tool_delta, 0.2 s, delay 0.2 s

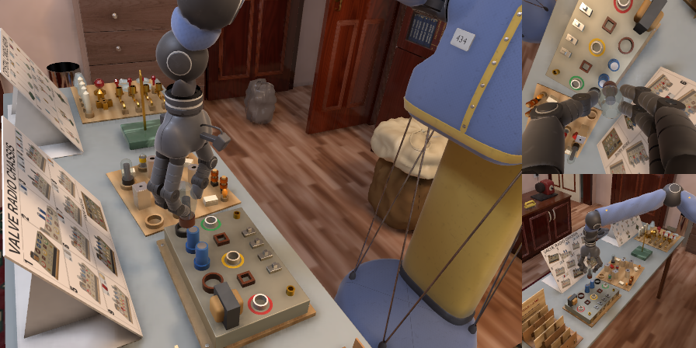R -101 457 600, 0 100 0, -54 0 -84, 30, tips 0 -27 176, 15 26 178, -15 26 178. Base. Camera 651, 4 55 83, 100 -8 0

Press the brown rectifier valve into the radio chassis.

R584533515500500499485t500522492i500483494m500481494
